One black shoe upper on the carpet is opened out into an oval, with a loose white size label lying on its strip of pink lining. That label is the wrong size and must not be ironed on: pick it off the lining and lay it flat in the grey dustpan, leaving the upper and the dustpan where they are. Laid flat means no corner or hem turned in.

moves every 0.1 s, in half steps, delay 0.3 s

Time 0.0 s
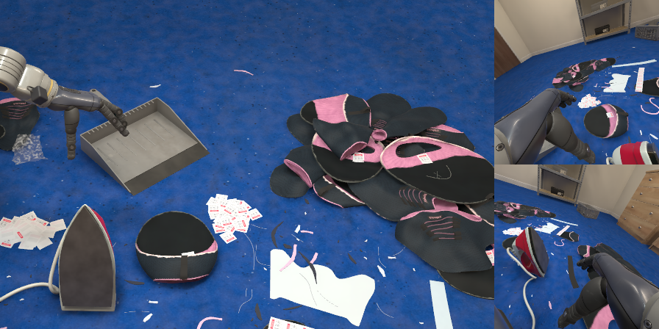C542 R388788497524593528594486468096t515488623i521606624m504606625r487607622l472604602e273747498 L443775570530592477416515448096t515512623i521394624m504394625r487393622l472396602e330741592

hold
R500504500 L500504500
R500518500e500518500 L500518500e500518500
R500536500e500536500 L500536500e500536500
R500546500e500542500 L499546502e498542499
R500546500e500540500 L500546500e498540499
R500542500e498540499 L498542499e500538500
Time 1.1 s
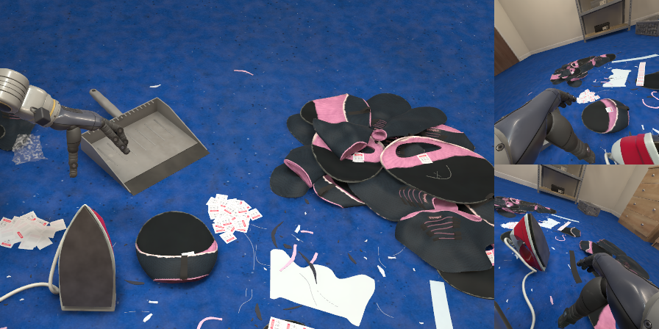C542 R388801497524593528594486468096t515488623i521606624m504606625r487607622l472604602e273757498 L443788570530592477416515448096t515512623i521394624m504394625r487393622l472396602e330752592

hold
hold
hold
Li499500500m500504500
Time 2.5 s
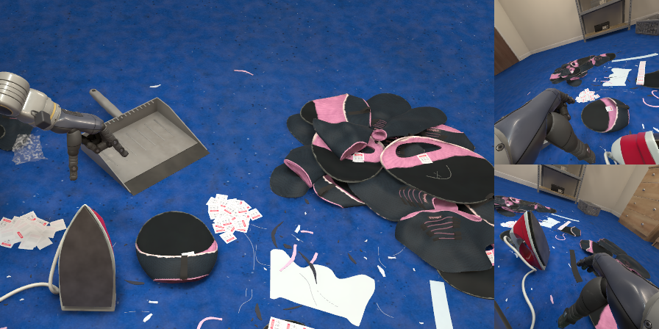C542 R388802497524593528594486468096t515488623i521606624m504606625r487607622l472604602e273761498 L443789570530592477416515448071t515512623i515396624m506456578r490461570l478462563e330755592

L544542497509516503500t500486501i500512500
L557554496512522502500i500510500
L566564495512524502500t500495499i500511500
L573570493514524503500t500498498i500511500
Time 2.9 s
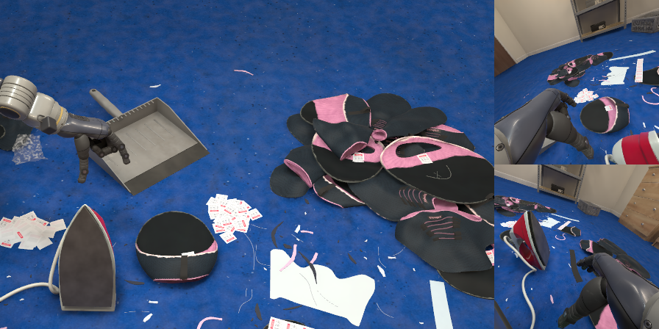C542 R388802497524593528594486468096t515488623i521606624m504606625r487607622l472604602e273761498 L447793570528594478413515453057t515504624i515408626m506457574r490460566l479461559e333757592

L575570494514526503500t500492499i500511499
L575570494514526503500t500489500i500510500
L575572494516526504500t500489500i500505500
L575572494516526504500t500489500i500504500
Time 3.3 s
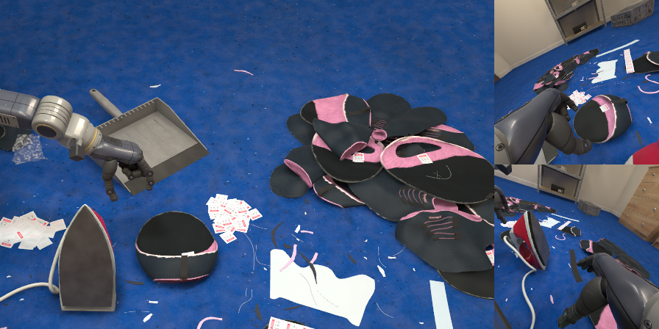C542 R388802497524593528594486468096t515488623i521606624m504606625r487607622l472604602e273761498 L462808569521596483405516472041t515495624i515421626m506457574r490460566l479461559e347763587

L574570495516528504500t500499500i500501500
L572568495518530504500t500498500i500507499m500500499r500500499
L559556496516528504500t500497500i500501500m500499500r500501500
L544540497512522502500t500495500r500500501
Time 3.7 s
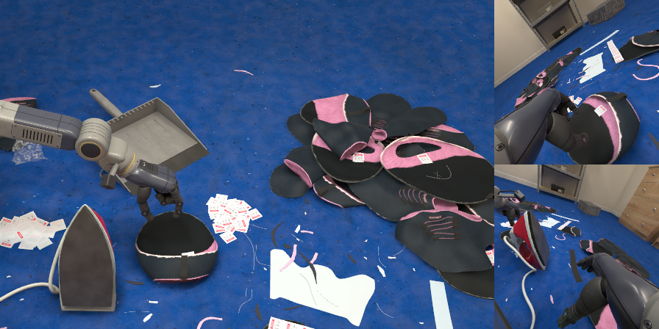C542 R388802497524593528594486468096t515488623i521606624m504606625r487607622l472604602e273761498 L478825568515598490401514494024t515482624i516428625m506457574r490460566l479461559e366766578

L532528499508512501500t500498500i500499500m500500501r500500501
L522520499t500495499i500505499m500500499r500499499l500500499
L511510500t500499500i500501500m500501500r500500499l500500501
L504502501i499498500
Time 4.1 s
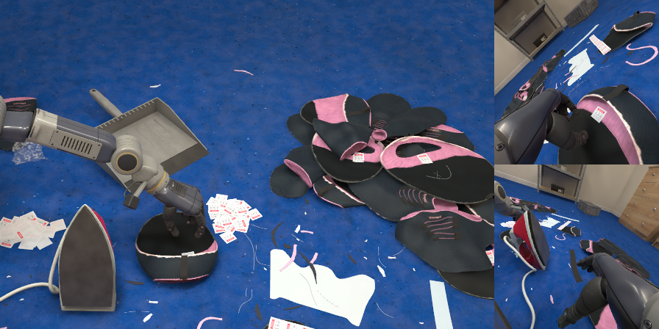C542 R388802497524593528594486468096t515488623i521606624m504606625r487607622l472604602e273761498 L490837567510599498401510514021t515479625i516430625m506456574r490460566l479461559e385763573

Lm500500501l500500501
Li499498500
Lt500499500
hold
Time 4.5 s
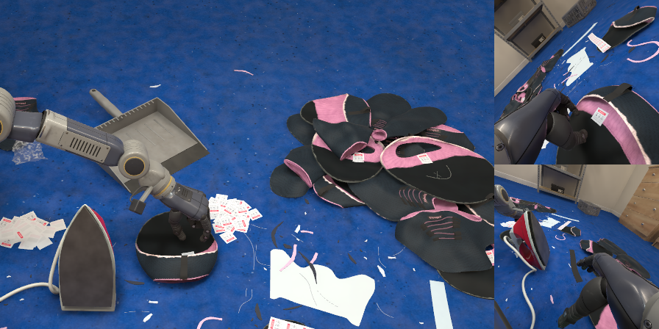C542 R388802497524593528594486468096t515488623i521606624m504606625r487607622l472604602e273761498 L493839567510599498402510514019t515478624i515430625m506457574r490460566l479461560e390761572

hold
L500496500
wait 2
L502496482
L506494462
L507494452
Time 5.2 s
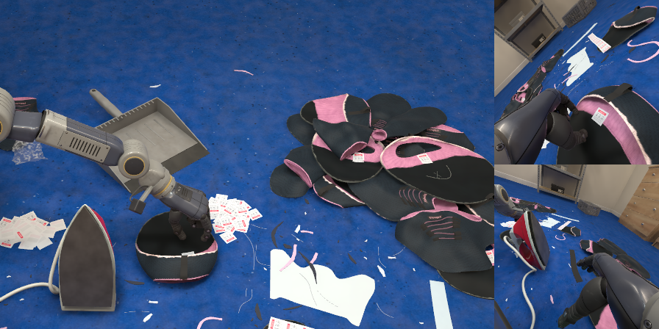C542 R388802497524593528594486468096t515488623i521606624m504606625r487607622l472604602e273761498 L492839567510599499402510514019t515477624i515429625m506457574r490460566l479461560e390761572

L507500452
L506506466500502500500
L502510484
L500510494
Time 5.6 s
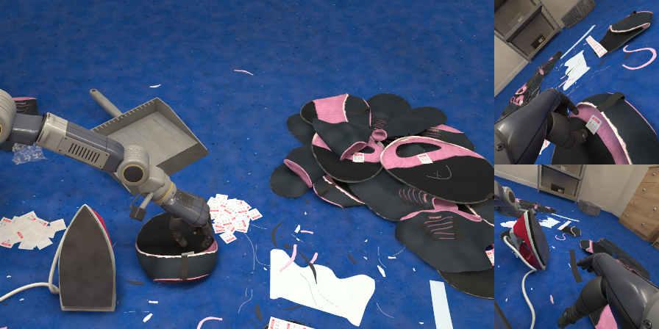C542 R388802497524593528594486468096t515488623i521606624m504606625r487607622l472604602e273761498 L493838560510599499402510514019t515477624i515429625m506457574r490460566l479461560e391761570

L501508498
L500508500
L500508500
hold
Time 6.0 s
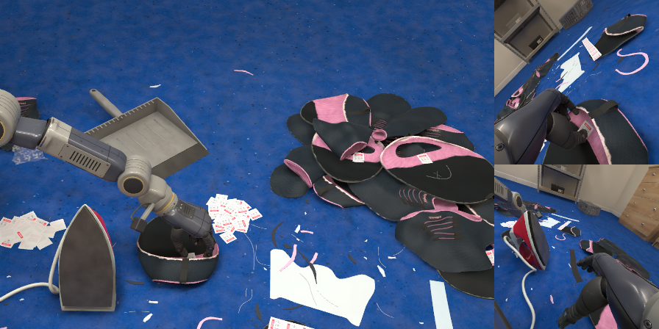C542 R388802497524593528594486468096t515488623i521606624m504606625r487607622l472604602e273761498 L494840555510599498402510515019t515477624i515429625m506457574r490460566l479461560e394760568

hold
Li500500501
hold
hold
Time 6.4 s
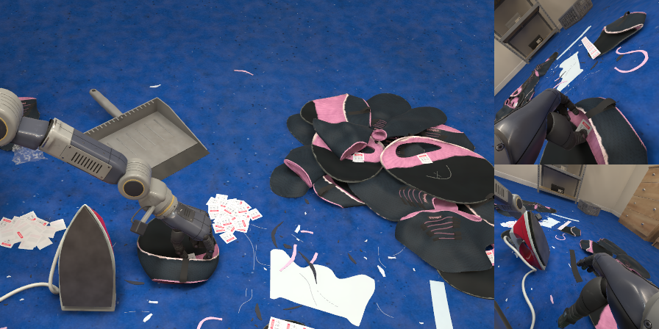C542 R388802497524593528594486468096t515488623i521606624m504606625r487607622l472604602e273761498 L494842555510599499402510515019t515477624i515429625m506457574r490460566l479461560e395759568

L500502500
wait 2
L498502499i501501499
hold
Lt499500500
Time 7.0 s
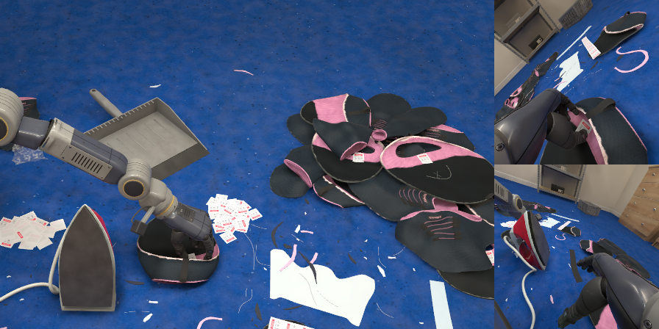C542 R388802497524593528594486468096t515488623i521606624m504606625r487607622l472604602e273761498 L494842555510599498402510515019t515477624i515430625m506457574r490460566l479461560e395759568

Li500499500
L497500503
L493498506
L490498511498500499500t499501500
L485500518i499499500
L480500525497500501500t500501500
L474500531495500502500
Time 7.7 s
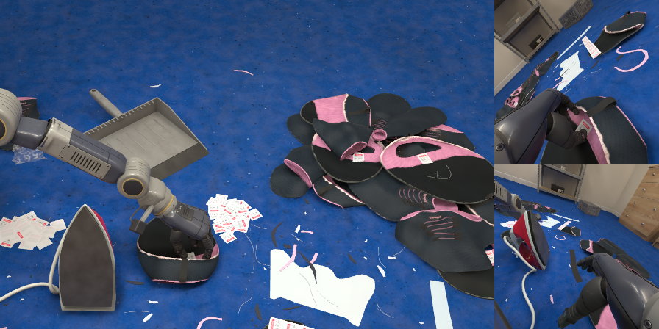C542 R388802497524593528594486468096t515488623i521606624m504606625r487607622l472604602e273761498 L494842556510599498402510515018t515476624i516430625m506457574r490460566l479461560e394759568

L470500534493500502500
L468498535493502502500
L467500537495502502500
L467500537495500502500
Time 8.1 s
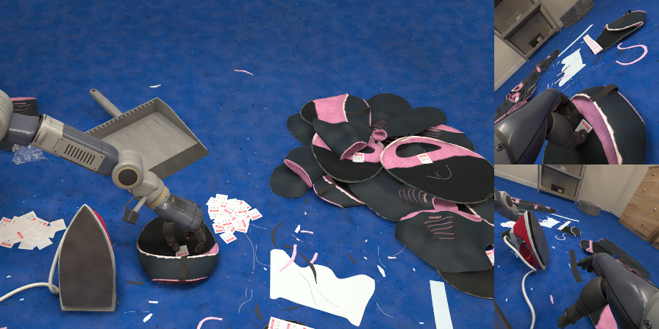C542 R388802497524593528594486468096t515488623i521606624m504606625r487607622l472604602e273761498 L489842562509599495402510514019t515476624i515429625m506457575r490460566l479461560e389762572

L465500536493500502500t500502500
L465500536491500501500
L467500532490502503500
L467500531492502504500
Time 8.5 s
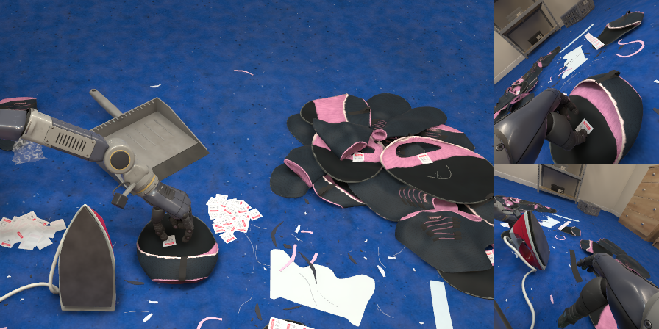C542 R388802497524593528594486468096t515488623i521606624m504606625r487607622l472604602e273761498 L481842570508599491401509515019t515477624i515429625m506457575r490460566l479461560e382764576

L469500527493500502500
L473500522493500502500
L479500516
L486498510499500502500t500501501
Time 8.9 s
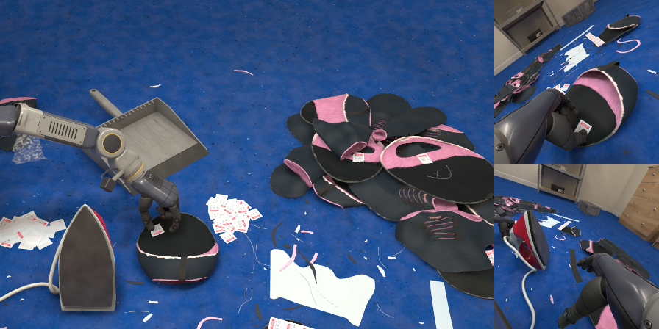C542 R388802497524593528594486468096t515488623i521606624m504606625r487607622l472604602e273761498 L474842577506599484401508515020t515477624i515429625m506457575r490460566l479461560e376765578

L491498507t500500501
L492500504t500499500
L495500502
L497500501499500497500
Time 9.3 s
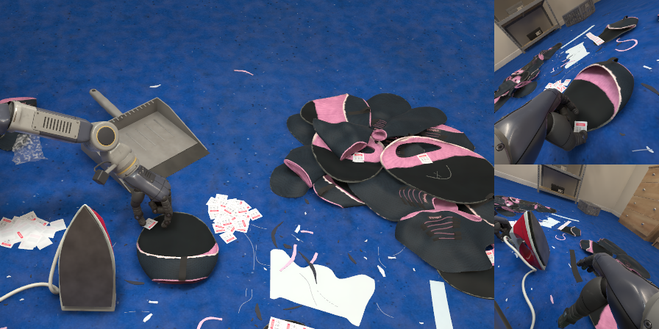C542 R388802497524593528594486468096t515488623i521606624m504606625r487607622l472604602e273761498 L469842580504598482401507515021t515479625i515429625m506457575r490460566l479461560e373765578

L500500500500500500500
L503500499
L505500498501500503500
L505500498
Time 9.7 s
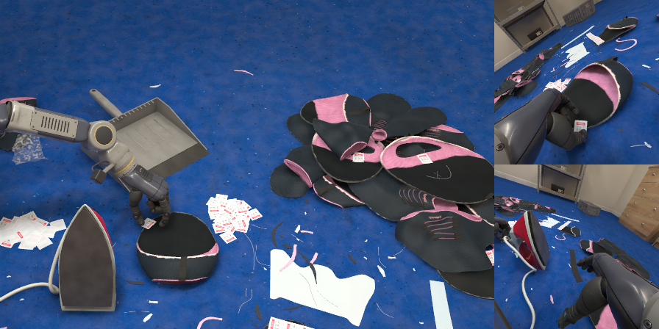C542 R388802497524593528594486468096t515488623i521606624m504606625r487607622l472604602e273761498 L468843580505598482401508515019t515477624i515429625m506457575r490460566l479461560e372766578

L505498498499500502500
Lt500499500
hold
Lt500498500
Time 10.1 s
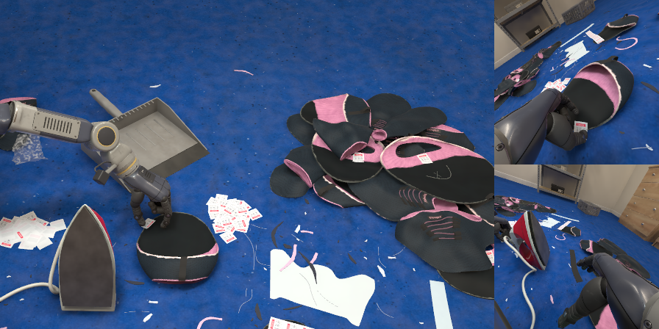C542 R388802497524593528594486468096t515488623i521606624m504606625r487607622l472604602e273761498 L469843580503598482401506515020t515478624i515429625m506457575r490460566l479461560e373765578

hold
L499500502500496500500
L501500503501486503500
L500500504500480504500t500498500i500501500
L497498503499478502500t500493499i501506499m500500498r500500499l500500498
L494498504500476500500t500499500i501500500m500500499r500500501l501500500
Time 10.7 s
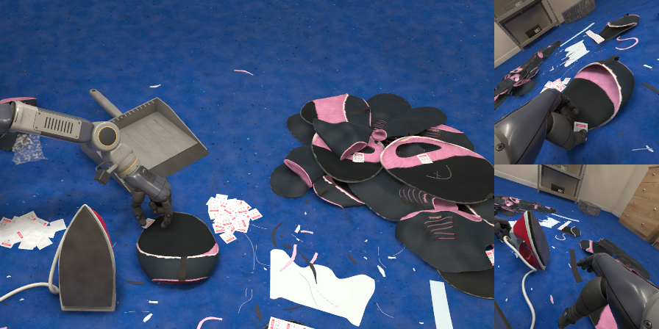C542 R388802497524593528594486468096t515488623i521606624m504606625r487607622l472604602e273761498 L469843580503598482401505514019t515477624i515429625m506457575r490460566l479461560e373765578

L494498504501478498500t500495499i500504499r500500499l500500499
L495500502501484498500t500499501i499501501m500500501r500500501l500500501
L496498500501492498500t500498500
L494498500t500497501i500502501
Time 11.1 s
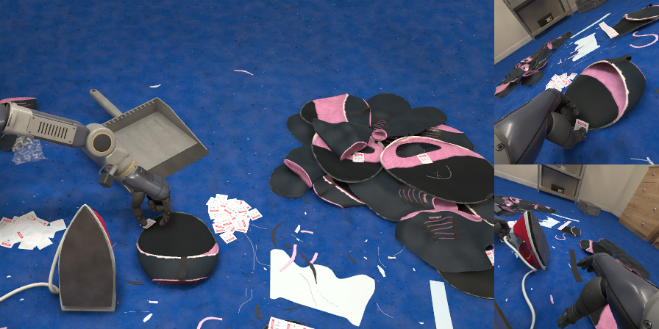C542 R388802497524593528594486468096t515488623i521606624m504606625r487607622l472604602e273761498 L469843581504598482400503496013t515473624i516432625m506457573r490460565l479461559e370766578

L494498498501500498500t500499500i500503500
L494498498500500496500t500495499i501506499r500500499l501500499
L496496500t500497500i500504500r500499500l501500500
L496494500500500500500t500496500i500505500
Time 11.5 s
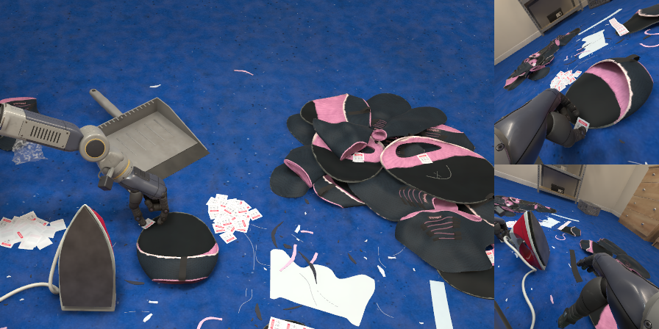C542 R388802497524593528594486468096t515488623i521606624m504606625r487607622l472604602e273761498 L468843581506598483401504489011t515471624i515432626m506457574r490460566l478461560e367766578

L496494499501500503500t500497500i500504500r500500501
L496494499t500496500i501506500
L496494500499500502500t500496499i501504499r500500499
L496496500t500492498i501508498m500500498r500500497l500500498
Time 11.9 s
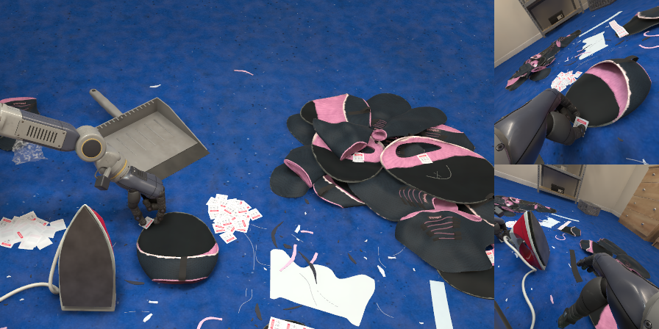C542 R388802497524593528594486468096t515488623i521606624m504606625r487607622l472604602e273761498 L467842581508598483401506489005t515467624i515438626m506457574r490459566l479461560e365766578

L496496500t501489496i502511496m500500497
L496496499501500498500i501509497m500500497r500500497l501500497
L496498499500500496500m500500497r500500497
L498498499500500496500m500500497r500500497l501500497
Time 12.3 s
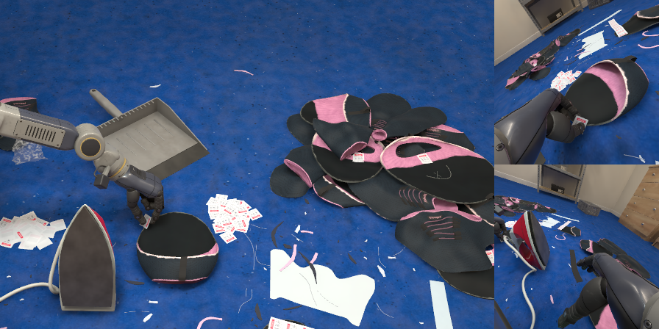C542 R388802497524593528594486468096t515488623i521606624m504606625r487607622l472604602e273761498 L466841581506598483401504489000t515462624i517444625m506457574r490460565l479461559e365766578

Lm500500497r500500497
L500494500m500500497r500500497l500500498
L500488500m500500497r500500497l500500498
L500480500m500500497l500500498
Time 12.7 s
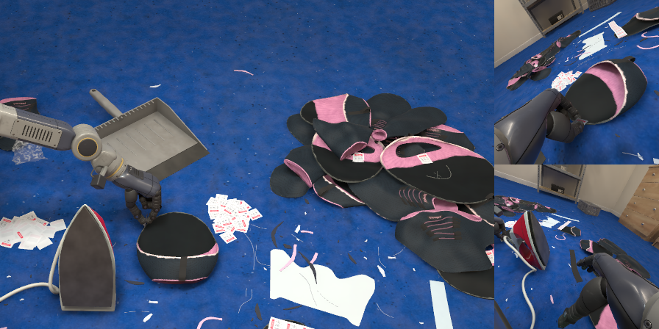C542 R388802497524593528594486468096t515488623i521606624m504606625r487607622l472604602e273761498 L465841581508598483401506489000t515461623i517447624m506456570r490460562l480461556e363766578

L500474500m500500497r500499498l500499498
L500470500m500500497
L500470500m500499498l500499499
L500478500m500499498r499499499l500499499
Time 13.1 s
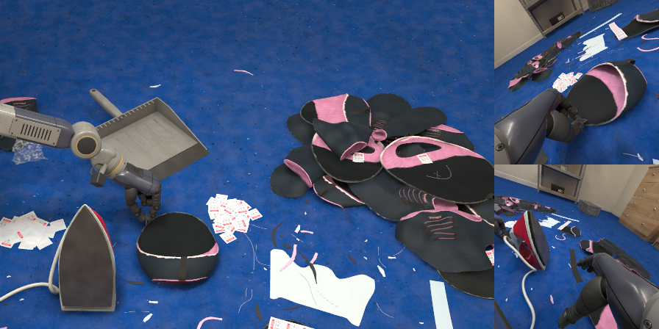C542 R388802497524593528594486468096t515488623i521606624m504606625r487607622l472604602e273761498 L465839581508598483401507489000t515461623i517447624m506456566r491460558l479461553e362766579

L500490500
Lr499499499l500499499
Lr500498499
hold
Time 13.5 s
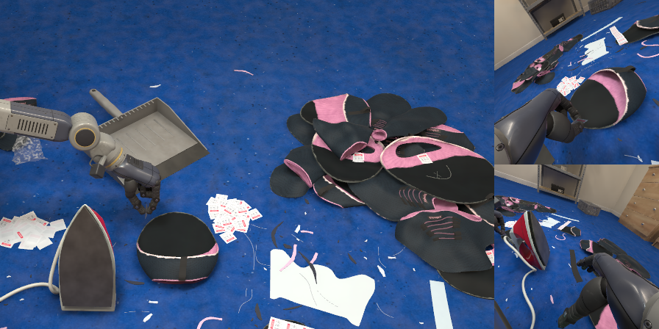C542 R388802497524593528594486468096t515488623i521606624m504606625r487607622l472604602e273761498 L465833581508598483401507489000t515461623i517447624m506455563r490459557l479459552e360766579

hold
hold
hold
hold
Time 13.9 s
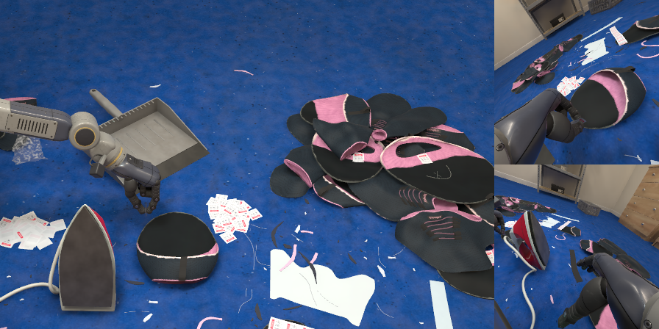C542 R388802497524593528594486468096t515488623i521606624m504606625r487607622l472604602e273761498 L465833581508598483401506489000t515461623i517446624m506455563r490458556l478458551e360766579

hold
hold
hold
hold
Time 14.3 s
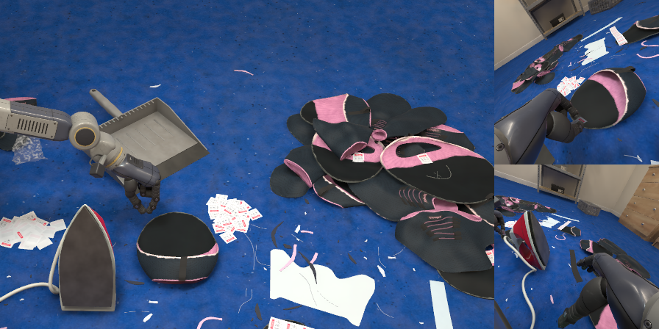C542 R388802497524593528594486468096t515488623i521606624m504606625r487607622l472604602e273761498 L465833581508598483401506489000t515460623i516446624m506455563r490457556l478458551e360766579

hold
hold
hold
hold
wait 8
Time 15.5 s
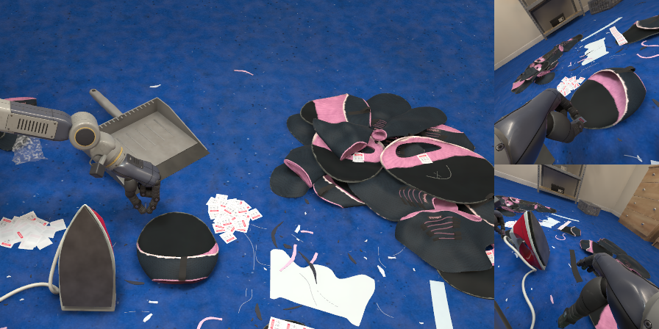C542 R388802497524593528594486468096t515488623i521606624m504606625r487607622l472604602e273761498 L465833581508598483401506489000t516460623i516446624m506455563r490457556l478458551e360766579

hold
hold
hold
hold
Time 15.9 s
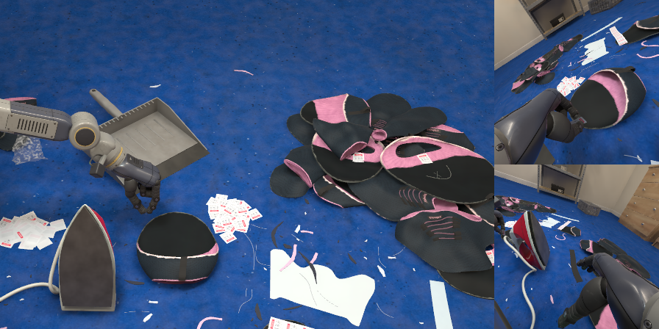C542 R388802497524593528594486468096t515488623i521606624m504606625r487607622l472604602e273761498 L465833581508598483401506489000t516460623i516446624m506455563r490457556l478458551e360766579

hold
hold
hold
hold
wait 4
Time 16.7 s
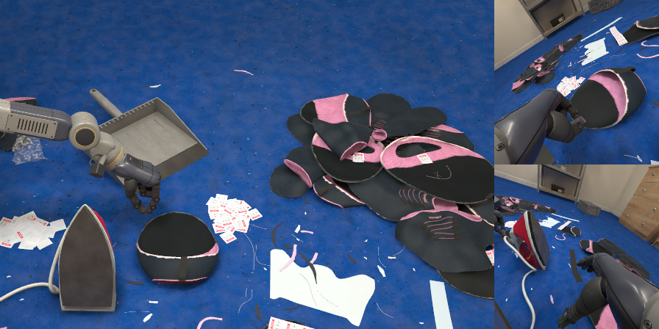C542 R388802497524593528594486468096t515488623i521606624m504606625r487607622l472604602e273761498 L465833581508598483401507489000t516460623i516446624m506455563r490457556l478458551e360766579

hold
hold
hold
hold
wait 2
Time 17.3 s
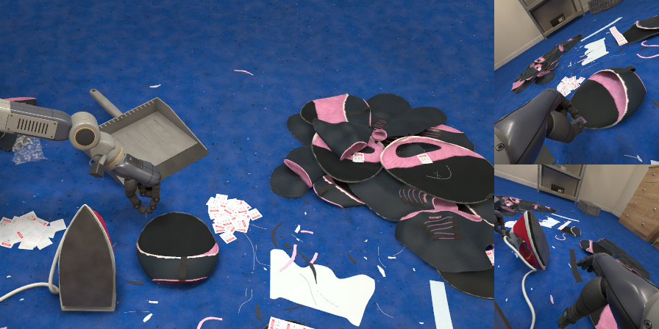C542 R388802497524593528594486468096t515488623i521606624m504606625r487607622l472604602e273761498 L465833581508598483401507489000t516460623i516446624m506455563r490457556l478458551e360766579

hold
hold
hold
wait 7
L498482510506502502500
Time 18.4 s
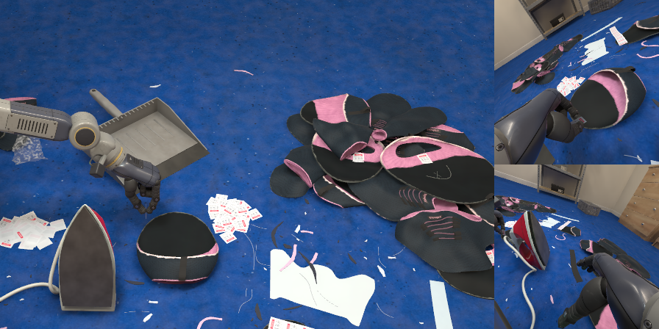C542 R388802497524593528594486468096t515488623i521606624m504606625r487607622l472604602e273761498 L465833581508598483401507489000t516460623i516446624m506455563r490457556l478458551e360766579

L496466522513506505500
L492456540519508507500
L489454558521510508500
L487458574522510510500
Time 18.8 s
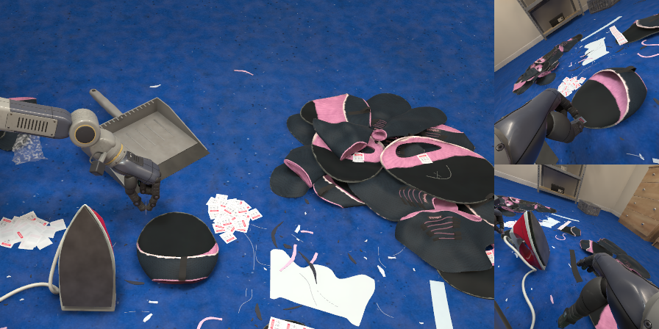C542 R388802497524593528594486468096t515488623i521606624m504606625r487607622l472604602e273761498 L465830583507599486401506490000t516460623i516446624m506455563r490457556l478458551e360766579

L486464584522510510500
L484472590522510510500
L482482594521508508500
L482492596521508508500
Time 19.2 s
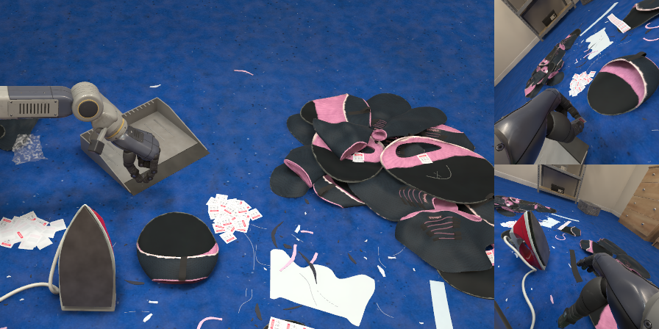C542 R388802497524593528594486468096t515488623i521606624m504606625r487607622l472604602e273761498 L462821597500600502400500498000t516460623i516446624m506455563r490457556l478458551e361766578

L482500596520508510500
L482508594520508510500
L483518592523510508500
L484530588523510508500
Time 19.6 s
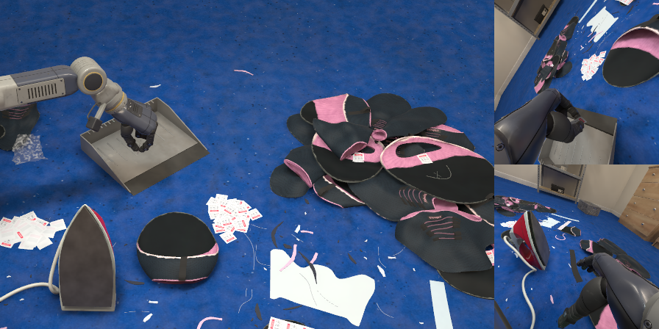C542 R388802497524593528594486468096t515488623i521606624m504606625r487607622l472604602e273761498 L458818619494598518400493504000t516460623i516446624m506455563r490457556l478458551e366766577

L484540584523508508500
L486546567519508507500
L490548550513506505500
L495540532
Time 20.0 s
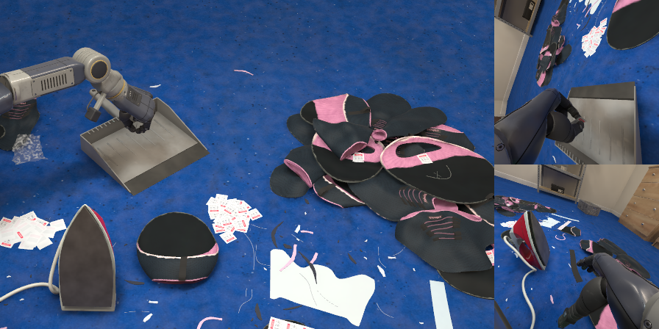C542 R388802497524593528594486468096t515488623i521606624m504606625r487607622l472604602e273761498 L454824640489593534402485509000t516460623i516446624m506455563r490457556l478458551e375765579

L498532518504500501500
L499526508504500508500
L504522501501500513500
L504516500501500513500
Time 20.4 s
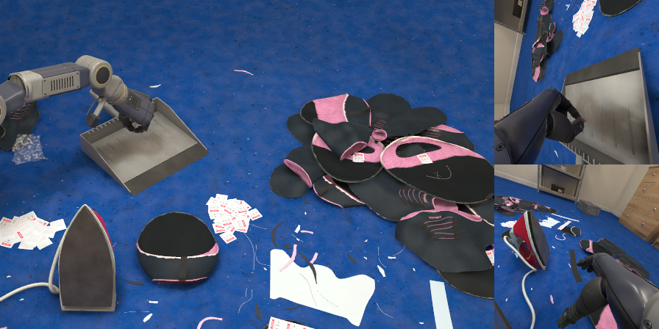C542 R388802497524593528594486468096t515488623i521606624m504606625r487607622l472604602e273761498 L452833650487590542403481511000t516460623i516446624m506455563r490457556l478458551e381764581

L504510500501500509500
L503506499500500504500
hold
hold
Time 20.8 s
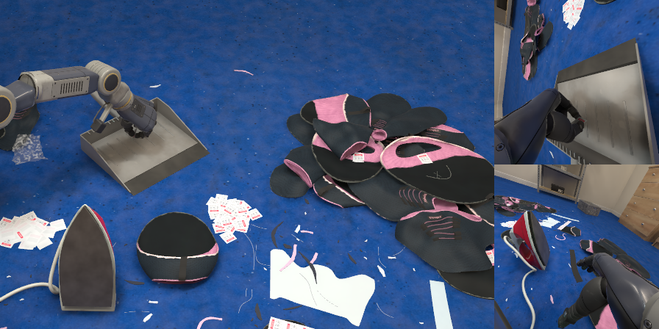C542 R388802497524593528594486468096t515488623i521606624m504606625r487607622l472604602e273761498 L452838651479588543405472511000t516460623i516446624m506455563r490457556l478458551e386763583

hold
L507500498t500493498
L511504498t500497499i501502499m500501503r500501502l500501501
L511504500501500498500t499504501i499495501m500501504r500501504l501501503
L506502500500500496500t499508501i499492501m500500507r500502509l501502508
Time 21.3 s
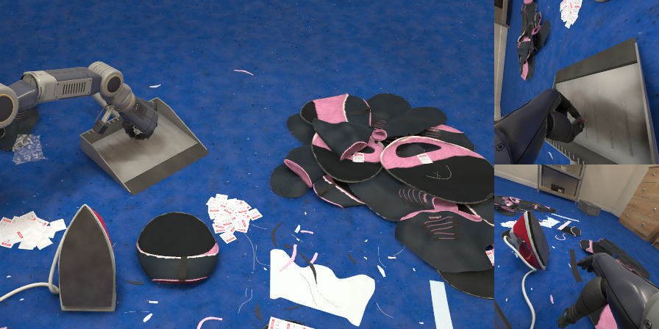C542 R388802497524593528594486468096t515488623i521606624m504606625r487607622l472604602e273761498 L453839651478587543405471511000t516460623i516446624m506455563r490457556l478458551e387763584

L506500500498500493500t499512501i498489501m500500505
L504502500499500491500t499507501i499494501r500501505
L505502498500500489500t500506500i499494500m500500502r500500502
L504502500499500487500m500500502
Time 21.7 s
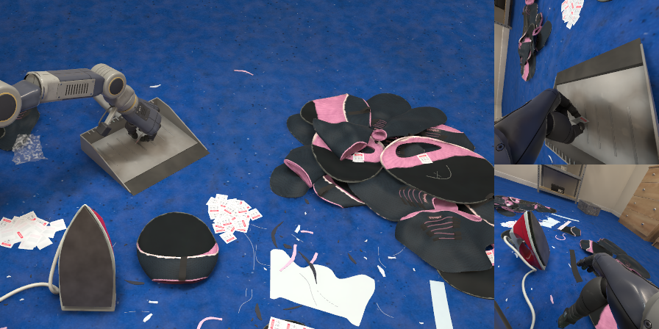C542 R388802497524593528594486468096t515488623i521606624m504606625r487607622l472604602e273761498 L455840651480588543404473511001t515465624i516441625m507456568r490459562l479460556e388762584

L503500499499500487500t500505500i500495500m500500502r500500501
L503496499499500485500i500497500m500500502
L504488500498500482500t500506500i500494500
L502482501498500478500t500504500i500497500m500500502
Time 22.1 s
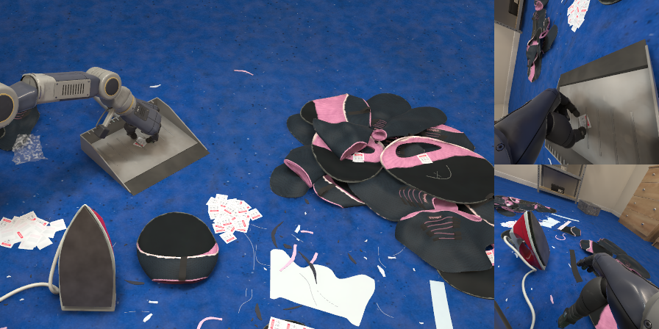C542 R388802497524593528594486468096t515488623i521606624m504606625r487607622l472604602e273761498 L456841650487590542402481511012t515472624i515434625m507456571r490459565l479460559e387763584

L500472500498500478500t500506500i500494500
L500462500497500480500t500503500
L497454497499500487500t500507500i500492500
L490448492t501503500i500497500
